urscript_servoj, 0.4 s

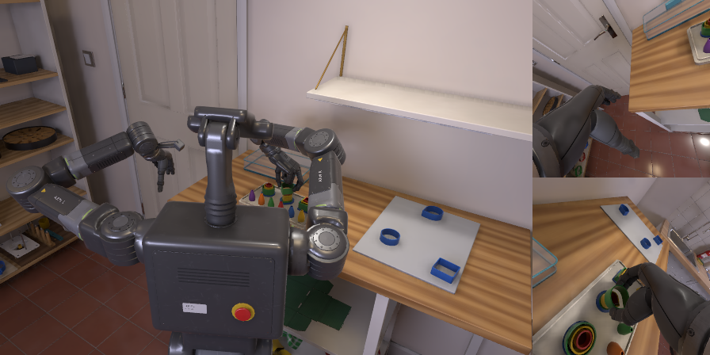R joints 114 5 -119 58 104 -112 150, 553 -137 79, 0 0 -100, -30 -95 0, 42, tips 15 17 124, 24 73 125, 6 73 126, -10 43 56, -22 41 51. L joints 104 68 -77 124 74 -85 55, 447 272 136, 0 0 -100, -100 0 0, 96, tips 15 12 123, 21 -106 124, 4 -106 125, -13 -107 122, -28 -104 102. Torso joints 251. Base. Camera -617 -131 758, 87 5 -49, 8 -100 2
servoj([1.9918, 0.0878, -2.0693, 1.0123, 1.8105, -1.9571, 2.6257]) # right
rq_move(145) # right
set_thumb([0.015, 0.017, 0.124]) # right
set_index([0.024, 0.073, 0.125]) # right
set_middle([0.006, 0.073, 0.126]) # right
set_ring([-0.010, 0.043, 0.056]) # right
set_little([-0.022, 0.041, 0.051]) # right
servoj([1.8090, 1.1912, -1.3478, 2.1556, 1.2949, -1.4760, 0.9577]) # left
rq_move(0) # left
set_thumb([0.015, 0.012, 0.123]) # left
set_index([0.021, -0.106, 0.124]) # left
set_middle([0.004, -0.106, 0.125]) # left
set_ring([-0.013, -0.107, 0.122]) # left
set_little([-0.028, -0.104, 0.102]) # left
set_torso([0.251])
set_base([0.000, 0.000, 0.0000])

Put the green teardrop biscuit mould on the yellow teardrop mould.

servoj([1.9309, 0.0876, -2.0745, 1.0144, 1.7890, -1.9201, 2.6666]) # right
rq_move(185) # right
set_thumb([0.016, 0.026, 0.123]) # right
set_index([0.023, 0.069, 0.125]) # right
set_middle([0.006, 0.068, 0.124]) # right
set_ring([-0.010, 0.043, 0.055]) # right
set_little([-0.021, 0.042, 0.052]) # right
set_base([0.000, 0.000, 0.0002])
